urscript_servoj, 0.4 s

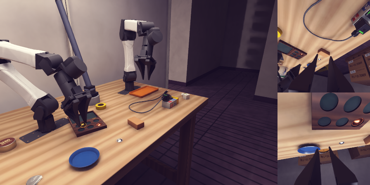R joints 22 -47 151 42 107 23, 243 -259 65, 62 -5 -78, 9 100 1, 24. L joints 32 -3 99 64 71 -44, 307 114 162, 9 -45 -89, 98 19 1, 27. Camera 742 -615 383, -52 79 -33, 84 55 -2
servoj([0.3913, -0.8278, 2.6293, 0.7256, 1.8592, 0.3974]) # right
rq_move(172) # right
servoj([0.5559, -0.0559, 1.7294, 1.1248, 1.2308, -0.7712]) # left
rq_move(162) # left

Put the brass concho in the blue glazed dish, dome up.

servoj([-0.0632, -0.4951, 2.5186, 0.4617, 1.5962, 0.0119]) # right
rq_move(174) # right
rq_move(161) # left
